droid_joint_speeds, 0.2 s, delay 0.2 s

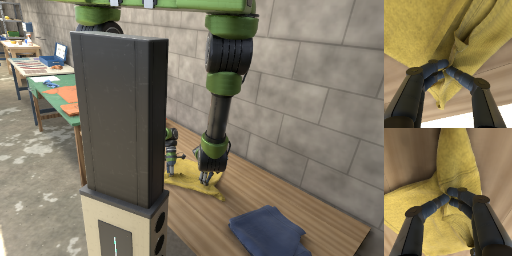R joints -23 2 68 -39 -45 -115, 488 -98 32, 2 0 -100, -95 33 -2, 0, tips 0 -6 141, 12 7 144, -12 7 144. L joints -9 18 48 25 -95 37, 469 114 30, 2 0 -100, -84 -55 -2, 0, tips 0 4 141, 12 -7 144, -12 -8 145. Torso joints 835. Base. Camera -633 -384 850, 87 31 -39, 36 -93 7

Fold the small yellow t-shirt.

[-0.11, -0.29, 0.47, -0.05, -0.12, 0.08, 1.00, 0.000, 0.000, 0.000, 0.000, 0.000, 0.000, 0.000, 0.000, 0.000, -0.02, -0.34, 0.64, 0.01, -0.16, 0.11, 1.00, 0.000, 0.000, 0.000, 0.000, 0.000, 0.000, 0.000, 0.000, 0.000, 0.000, 0.000, 0.000, 0.00]
